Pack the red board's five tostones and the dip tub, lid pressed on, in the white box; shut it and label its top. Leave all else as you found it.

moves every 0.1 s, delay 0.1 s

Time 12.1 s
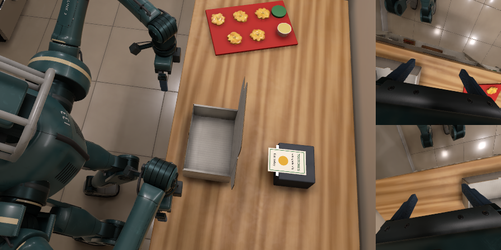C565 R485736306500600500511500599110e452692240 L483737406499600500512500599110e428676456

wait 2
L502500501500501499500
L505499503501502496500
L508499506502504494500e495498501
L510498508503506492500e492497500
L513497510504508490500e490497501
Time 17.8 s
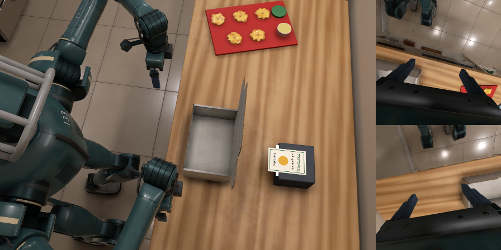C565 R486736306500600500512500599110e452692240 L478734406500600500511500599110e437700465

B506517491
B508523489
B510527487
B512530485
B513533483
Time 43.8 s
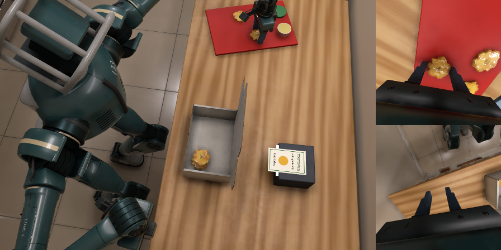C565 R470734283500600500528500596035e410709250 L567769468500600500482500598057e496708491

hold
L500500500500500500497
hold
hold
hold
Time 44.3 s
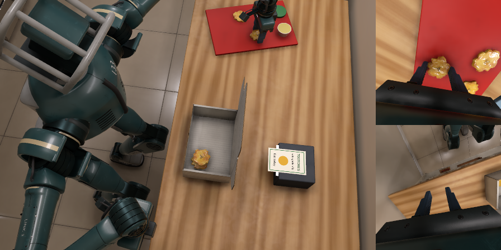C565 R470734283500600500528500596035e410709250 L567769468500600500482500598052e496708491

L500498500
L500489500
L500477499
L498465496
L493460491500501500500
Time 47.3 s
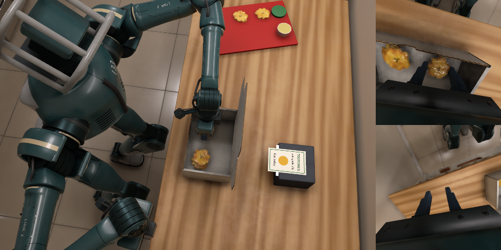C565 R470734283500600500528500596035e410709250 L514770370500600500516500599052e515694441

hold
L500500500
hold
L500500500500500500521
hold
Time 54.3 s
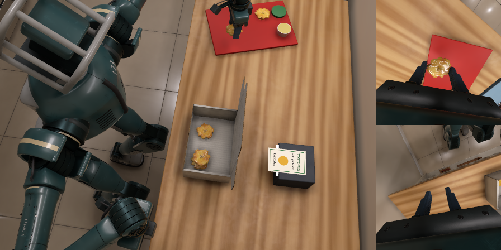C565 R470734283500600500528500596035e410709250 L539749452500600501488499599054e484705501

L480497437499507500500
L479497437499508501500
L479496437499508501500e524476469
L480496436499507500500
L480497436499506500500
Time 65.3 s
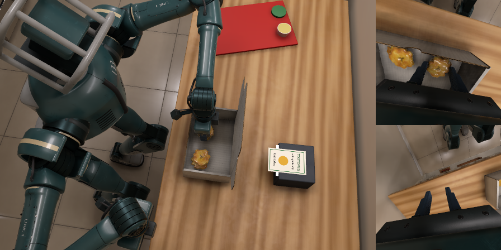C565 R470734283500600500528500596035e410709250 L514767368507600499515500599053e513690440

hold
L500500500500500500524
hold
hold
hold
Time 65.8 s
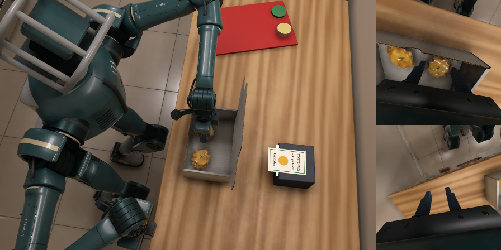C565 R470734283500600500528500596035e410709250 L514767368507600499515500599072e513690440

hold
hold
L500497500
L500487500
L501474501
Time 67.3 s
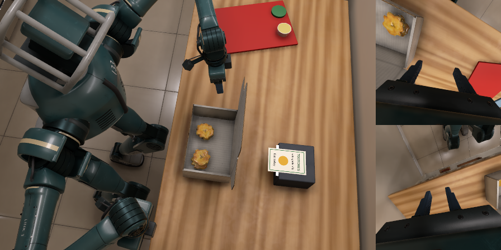C565 R470734283500600500528500596035e410709250 L529746410518598503494498600077e498688480

L537504555501492496500e483519531
L539504554501492496500e484517526
L540504554502493496500
L540504553502493496500
L540505553501492496500
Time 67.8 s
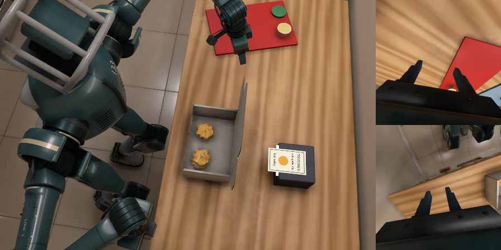C565 R470734283500600500528500596035e410709250 L549749439524597507480498598077e490698494

L540505554501492495500
L539504554501493495500e495506506
L539503553501493495500
L540503553502493495500
L540505553502493496500
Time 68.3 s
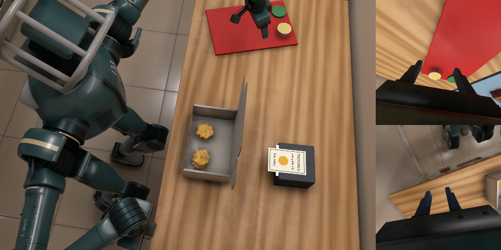C565 R470734283500600500528500596035e410709250 L570751468530595512467499594077e488703497

L540504553501492496500e513507492
L539505551501493496500
L534513546501495496500
L528520537501497497500
L519521526
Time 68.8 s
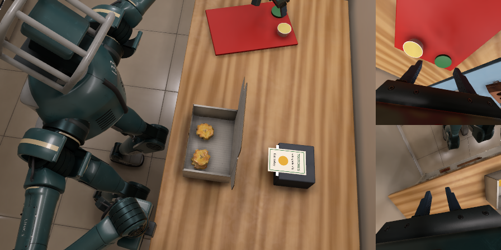C565 R470734283500600500528500596035e410709250 L588757494533593516456500590077e495706492

L512517515
L506509506
hold
hold
hold
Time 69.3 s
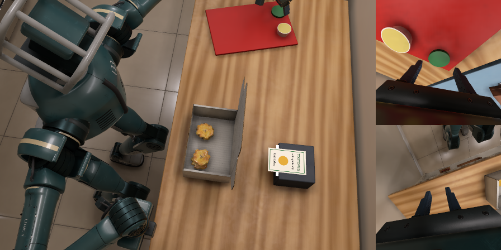C565 R470734283500600500528500596035e410709250 L591761498534593516456500590077e497708490

L501500500
hold
hold
hold
L501508500500500500497
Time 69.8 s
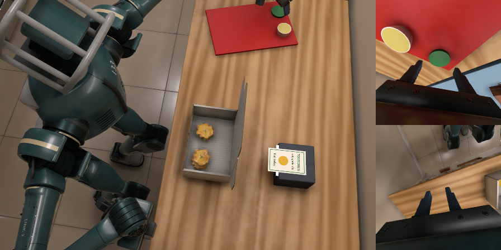C565 R470734283500600500528500596035e410709250 L591761498534593516456500590077e497708490

L501516501500500500496
L501519501500499500497
L502515501
L501509501500500500497
hold
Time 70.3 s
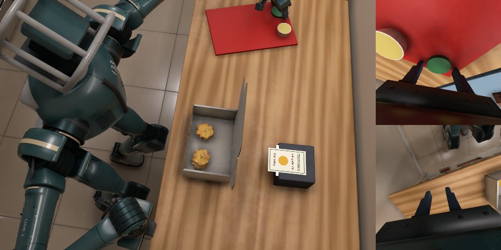C565 R470734283500600500528500596035e410709250 L592769498534593517456500590068e498711489

L500500500500500500497
hold
L500500500500500500497
hold
L500500500500500500497
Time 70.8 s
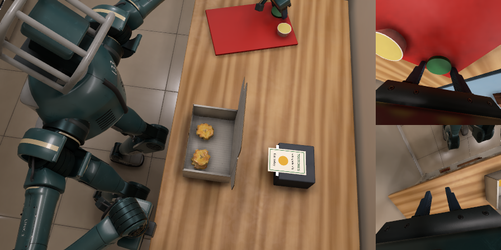C565 R470734283500600500528500596035e410709250 L592769498534593517456500590062e498711489

hold
L500500500500500500497
hold
hold
hold
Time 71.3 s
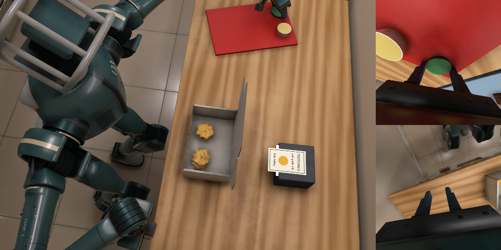C565 R470734283500600500528500596035e410709250 L592769498534593517456500590058e498711489

hold
L500498500
L500488500
L500477499
L500470495500501500500
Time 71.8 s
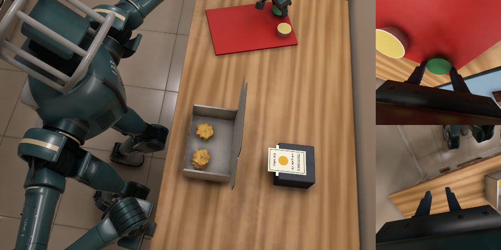C565 R470734283500600500528500596035e410709250 L592764498534593517456500590058e498710489

L501469489500502500500
L502479478500504500500
L502491468500506500500e501491496
L502498464500506500500
L502499463500506500500
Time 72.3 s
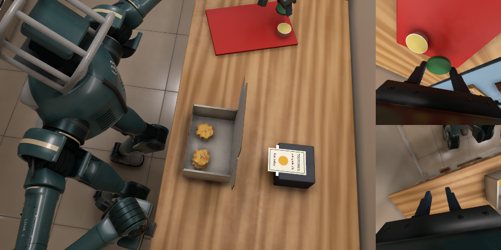C565 R470734283500600500528500596035e410709250 L592755486535593514463500593058e499705488

L502501465500506500500
L502503470500506500500
L501506481
L500508492
L500506499
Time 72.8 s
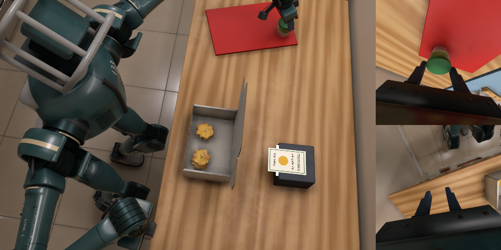C565 R470734283500600500528500596035e410709250 L593757473536593511470500595058e501705485

hold
hold
hold
hold
L500505501500500500490
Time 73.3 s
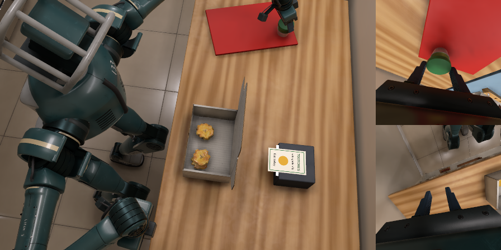C565 R470734283500600500528500596035e410709250 L593757473536593511470500595058e501705485

L500509501500501500490
L500510501500501500490
L500508500500500500500
L500507500
L500507499
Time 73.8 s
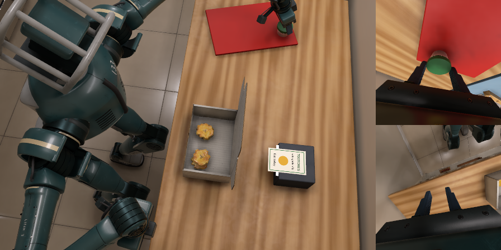C565 R470734283500600500528500596035e410709250 L593762473536593511470500596058e501707486

L500507500
L500507500
hold
hold
hold
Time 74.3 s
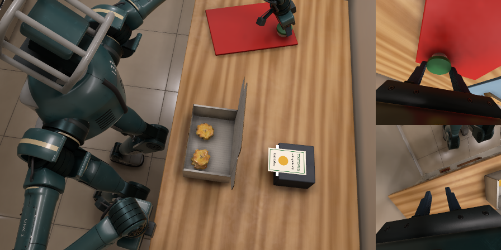C565 R470734283500600500528500596035e410709250 L593763473537592511470500596058e501707486

L499508500
L499512500
L499515500
L499519500
L499522501
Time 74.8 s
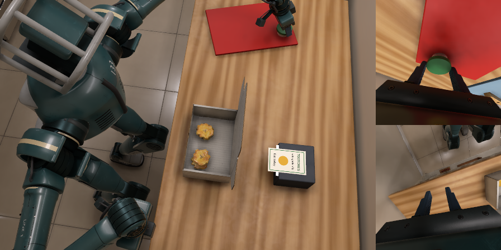C565 R470734283500600500528500596035e410709250 L593764473538592512470500595058e501708486

L499525501
L499524501
hold
hold
hold
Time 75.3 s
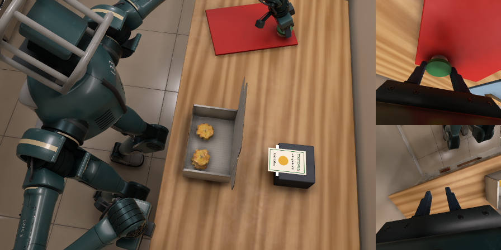C565 R469734283500600500528500596035e410709250 L593766473539592511471501596058e501708486

L499506501
L499492500
L499474499
L496457495e496482499
L484460484500503500500
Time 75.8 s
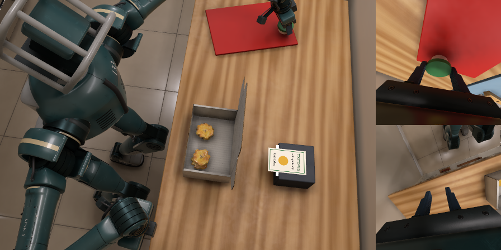C565 R470734283500600500528500596035e410709250 L592756472536593511471500596058e500705486

L471470472500505500500
L462483463500506500500
L457491457500506501500
L455496454500507501500
L454496454500507500500e490496508
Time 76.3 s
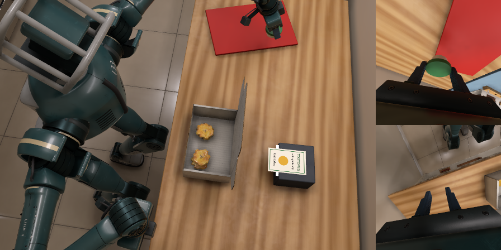C565 R470734283500600500528500596035e410709250 L572747452537593507481500598058e492701493

L453497454499507500500e493494504
L454497454499508501500
L454497454500508501500
L454496453500507501500
L453497453499507501500e507486488
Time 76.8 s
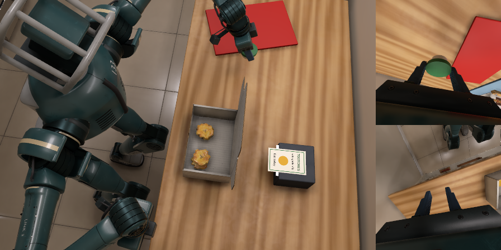C565 R470734283500600500528500596035e410709250 L548745428538593503494499600058e491698492

L454497453499508500500e509483483
L457496451500507500500e513479476
L461497448500507501500e517476466
L468498443499506501500e520475456
L476498439499505500500e521476447
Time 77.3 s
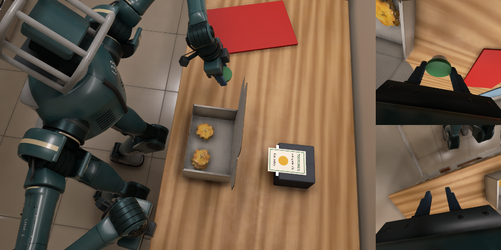C565 R470734283500600500528500596035e410709250 L526743402538593498507499600058e499686477

L486499436499504500500e521481440
L493499435499504501500e517486437
L497499434499503501500
L499501435499503500500
L501510442499503500500
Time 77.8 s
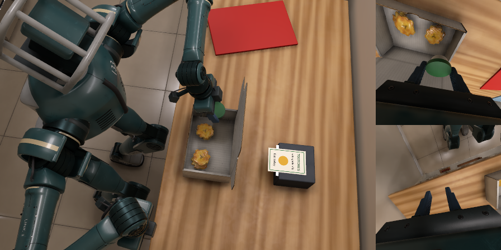C565 R470734283500600500528500596035e410709250 L522743368537593496513499599058e507679443

L505521453
L509532471
L512540487
L512540497e508517492
L509534499
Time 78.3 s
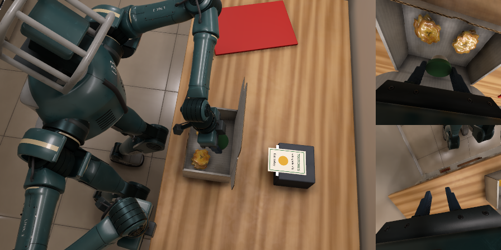C565 R470734283500600500528500596035e410709250 L527760354537593495514500599058e512688428

L505525500
L501518500500501500500
L500509500
hold
hold
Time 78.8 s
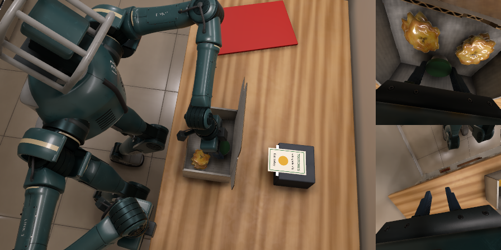C565 R470734283500600500528500596035e410709250 L528768354537593494515500599058e513691427

hold
R507497502502505501500 L500499500500500500518
R514495505505510503500 L499498500
R518494506506513504500 L497489501
R519493507506514504500 L494477501
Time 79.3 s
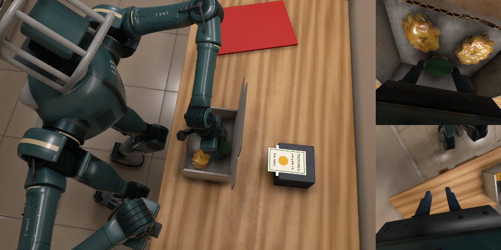C565 R475732285497600506540496592035e415707251 L527766354537593494515500599076e513690428

R521491508507515504500 L490464501
R524491508508516505500 L488456503500499500500
R525491508509517505500 L488452510499496502500
R525491508509518505500 L490452518497492505500e489479526
R525490509508518505500 L494457531493486510500e491486541
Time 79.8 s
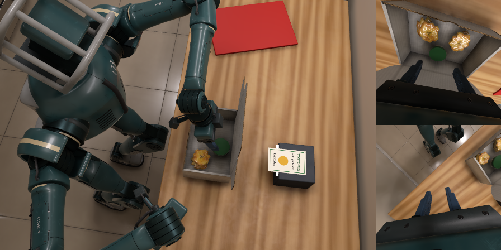C565 R488727289492597522566489574035e427703253 L522743358534594494509503600076e508680435

R526490509508518505500 L498464542490481513500
R527490509508517505500 L501468549489478515500
R526491508508517505500e517492508 L502469550489476516500
R525490508508518505500 L503471547489476517500
R526489508508518504500 L505473543488476517500
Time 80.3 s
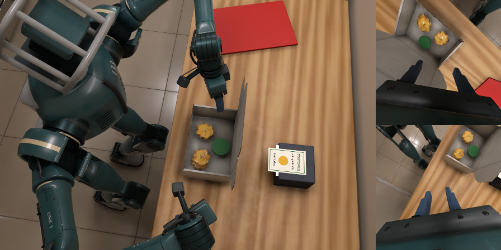C565 R501722294492592539588488546035e438700258 L521725382512598483467520592076e503681465

R527490508508517504500 L510479536488476516500e487511538
R527490509509517505500 L514484528489477516500
R526490508509518505500 L517487522489477516500
R527491508508518505500 L520490518489477516500
R526491508508517505500 L522491515489477516500
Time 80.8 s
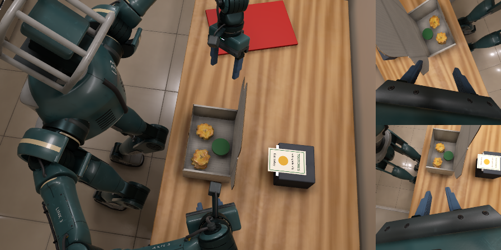C565 R516717298499584554599492514035e447698262 L529716397495593463426521564076e498688480

R526492509508516504500 L523493512489476516500
R524496510507515504500 L524493511488476516500
R522500512506514504500 L524494510488477515500
R517504512505510503500 L521500505490479514500e497507507
R511506510503506501500 L517507498492483512500
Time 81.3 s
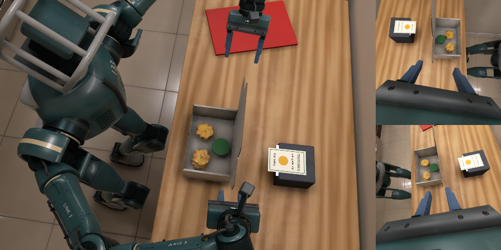C565 R528715304508577563599500487035e453698266 L541713402490580441403505523076e497694485

R506508509501503500500 L509512491495490506500
R502509508 L502514489
R500506505 L499509493500500500500
R500502501 L499503497
hold
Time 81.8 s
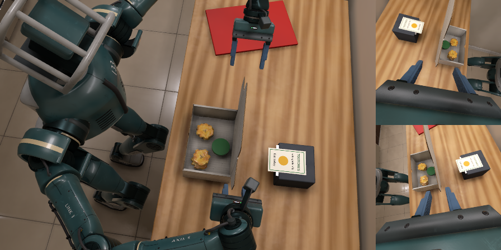C565 R530718307510577563599500485035e453700266 L543718399490577437401500515076e498696485

hold
hold
R501506507 L500507494500500500460
R502513514 L499514487500501500460
R503518516 L499518483500501500461
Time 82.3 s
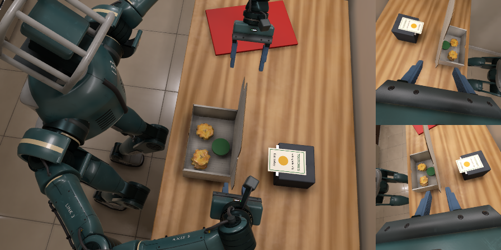C565 R530721310510577563599500485035e453701266 L543720396490577437401500515065e499697484

R503518516e502504500 L499518483
R502518516e502503500 L498519484
R502517516e502505500 L497519485
R502516513e503506500 L498516487
R502513510e504504501 L498513489
